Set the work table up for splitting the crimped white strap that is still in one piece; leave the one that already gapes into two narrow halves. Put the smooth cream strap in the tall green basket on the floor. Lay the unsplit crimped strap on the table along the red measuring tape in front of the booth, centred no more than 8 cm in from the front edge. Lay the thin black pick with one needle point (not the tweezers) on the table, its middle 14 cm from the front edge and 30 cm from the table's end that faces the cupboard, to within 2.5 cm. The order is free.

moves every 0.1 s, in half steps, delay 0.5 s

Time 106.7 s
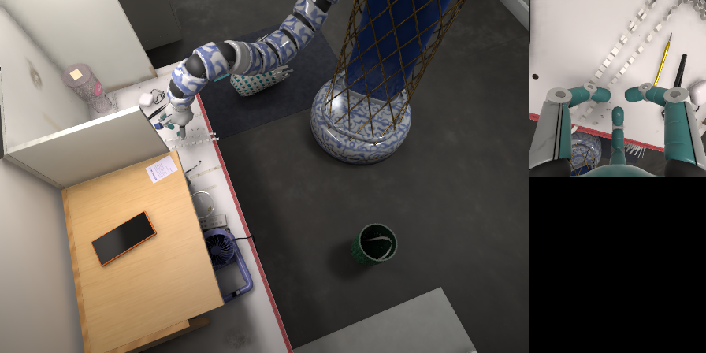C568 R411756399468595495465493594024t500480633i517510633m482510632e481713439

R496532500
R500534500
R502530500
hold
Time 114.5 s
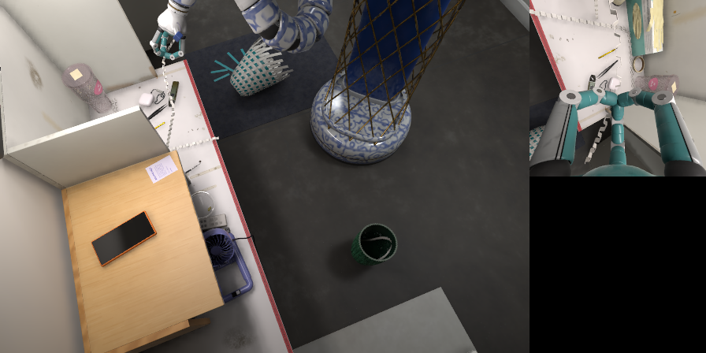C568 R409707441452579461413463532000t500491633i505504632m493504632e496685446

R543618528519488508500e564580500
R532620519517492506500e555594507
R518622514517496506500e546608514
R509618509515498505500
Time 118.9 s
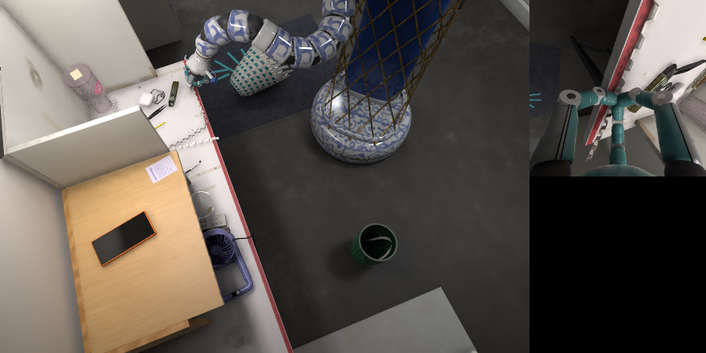C568 R415767457451585481416448484000t500492633i505503632m493504631e512725456

Rt500488500i512507500m489506501
Rt500488501i511506501
Rt500490503i507504501
Rt500492503
Rt500493503
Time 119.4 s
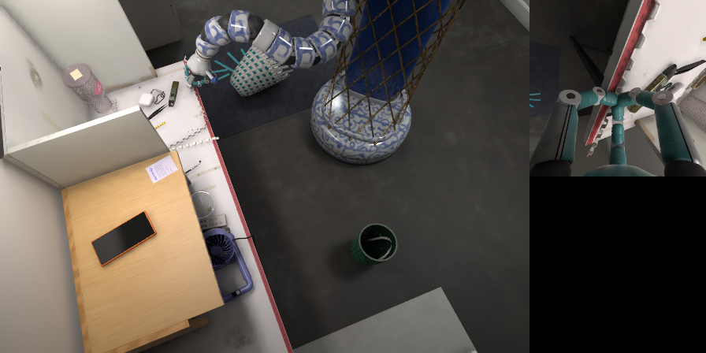C568 R415767457451585481416448484000t500491632i506504632m492504631e512725456

R502498500t500494503
R504482502t500495503
R508462501t500496504
R512442501500498500500e497468486
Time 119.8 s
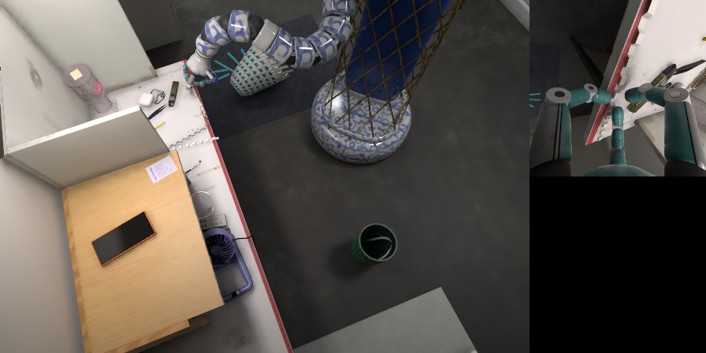C568 R415767457450585481416448484024t500481631i517510632m483510632e512725455

R516432496502496502500t500503500e499452474
R518436478504486504500t500505498e507448467
R518444460507478507500e513454465
R520454438511466509500
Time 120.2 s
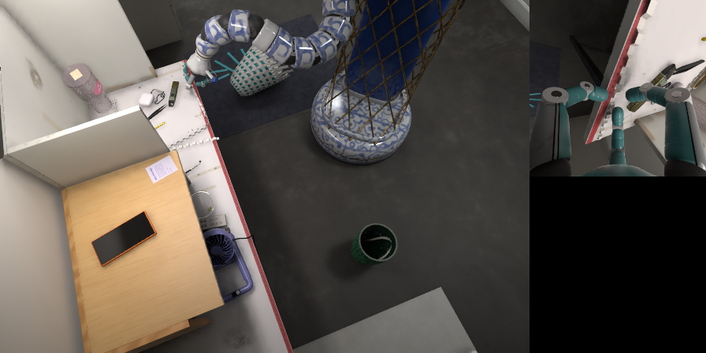C568 R415766457451585481416448484028t500475633i518510633m482510633e512725455

R520460422513460513500
R521464411515454513500
R521468407516452515500e519492470
R521468405516450515500e521474464
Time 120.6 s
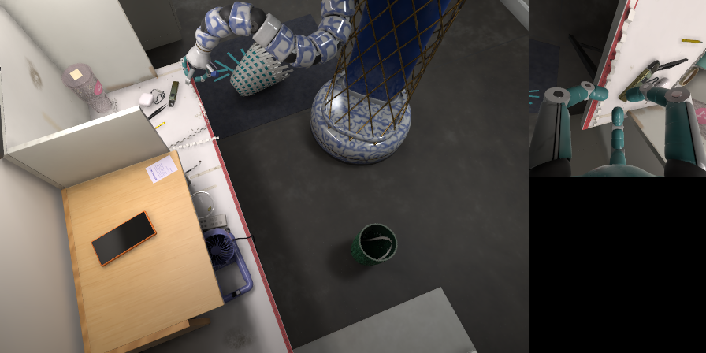C568 R417757455450584480418447480027t500478633i518510633m482510633e512719452

R523470403514450515500e524470463
R523470403514450515500e519474466
R525472403516450515500
R521474407516450515500
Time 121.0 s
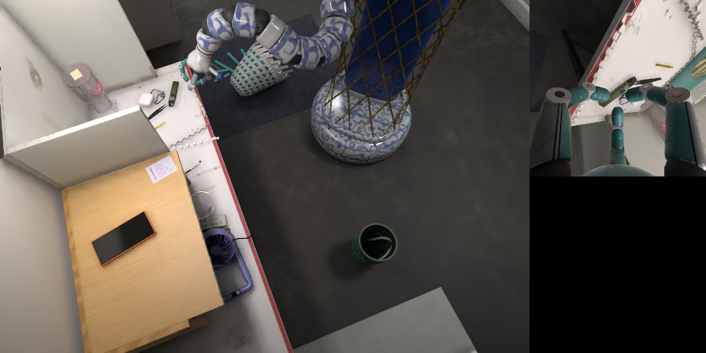C568 R420751443450583476427444460026t500479633i518510633m482510633e515716447

R521478409516450515500
R517482412516452515500
R516488416518452516500
R514494418518452516500
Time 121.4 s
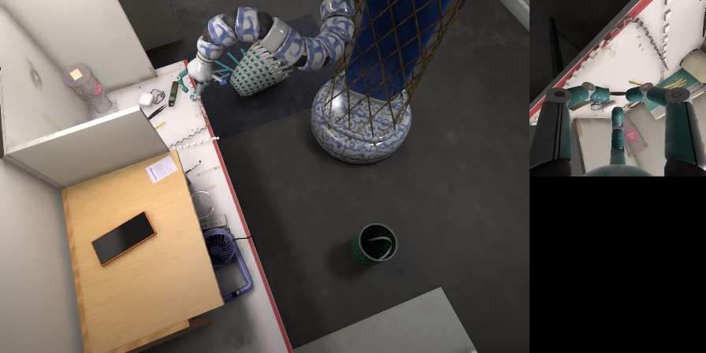C568 R423746428451582469445444438026t500479633i518510633m482510633e518712442

R512500422518452516500e496504484
R513506424518452516500
R511508425520452518500
R511510427520452518500
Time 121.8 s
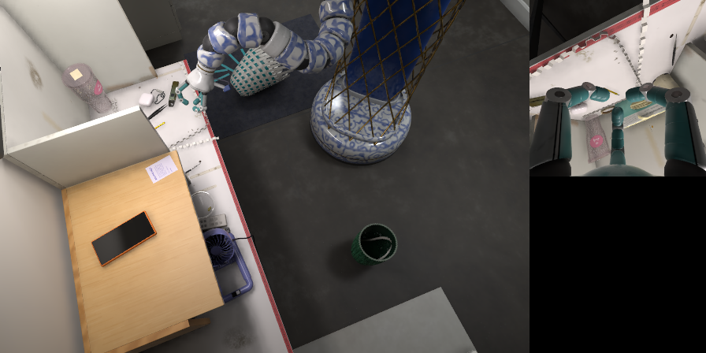C568 R426743414454581464468447422026t500479633i518510633m482510633e519711438

R509510429520454518500
R509510433518456516500
R510508439516460515500
R507504451511468513500
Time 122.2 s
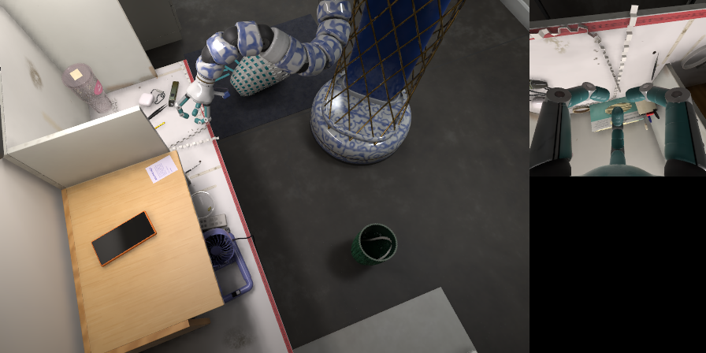C568 R427744401456581461493454411026t500479633i518510633m482510633e518712436

R506502463509476509500
hold
R503498490502492504500
hold
